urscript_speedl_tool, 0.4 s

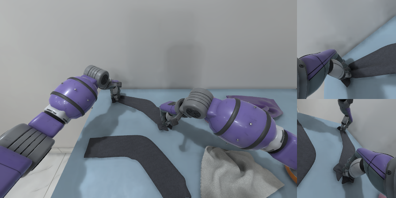R 77 442 346, 0 100 0, -50 0 87, 0, tips 14 41 125, 22 50 126, 4 50 126, -13 47 121. L -171 441 516, 0 100 0, -8 0 -100, 0, tips 17 -39 126, 22 -53 126, 7 -47 126, -12 -47 122. Base. Head 0 41. Camera 1278, 0 66 75, 100 0 0

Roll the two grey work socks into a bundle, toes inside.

speedl(in_tool([0.006, -0.010, -0.039, 0.00, 0.00, 0.00]), a=5) # right
rq_move(255) # right
set_thumb([0.000, 0.000, 0.000]) # right
set_index([0.000, 0.000, 0.000]) # right
set_middle([0.000, 0.000, 0.000]) # right
set_ring([0.000, 0.000, 0.000]) # right
speedl(in_tool([0.001, 0.017, -0.039, 0.00, 0.00, 0.00]), a=5) # left
rq_move(255) # left
set_thumb([0.000, 0.000, 0.000]) # left
set_index([0.000, 0.000, 0.000]) # left
set_middle([0.000, 0.000, 0.000]) # left
set_ring([0.000, 0.000, 0.000]) # left
set_base([0.000, 0.000, 0.000])
set_head([0.00, 0.00])
